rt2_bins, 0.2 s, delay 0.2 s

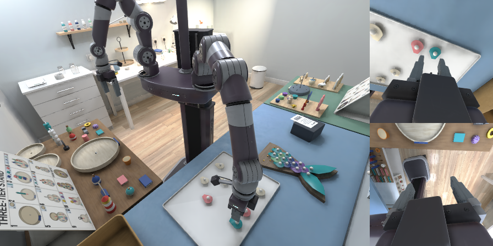R 260 -289 1099, 0 0 -100, 0 -100 0, 94. L 417 507 873, 0 0 -100, 100 -5 0, 38. Base. Camera 753 564 1489, -65 -49 -58, -55 83 -8

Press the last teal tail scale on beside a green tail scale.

0 128 128 128 128 128 128 0 128 128 128 128 128 128 152 128 128 128
